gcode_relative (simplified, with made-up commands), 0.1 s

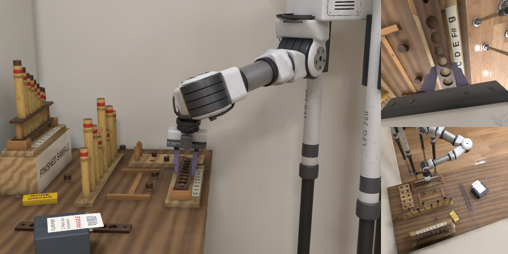R 501 -179 800, 7 -3 -100, -94 33 -7, 38. Base. Camera 898 1299 1308, -26 -93 -24, -96 27 -1

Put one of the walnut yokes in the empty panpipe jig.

G91 G1 X1.1 Y-0.2 Z-1.6 A0.1 B1.0 C0.0 S32.1
